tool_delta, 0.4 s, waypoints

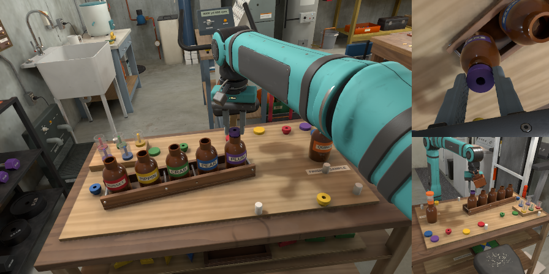R 47 386 600, -1 100 0, -97 -1 24, 30. Camera 553, -5 56 83, 100 8 0

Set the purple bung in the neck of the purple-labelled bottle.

R500499500501500500510
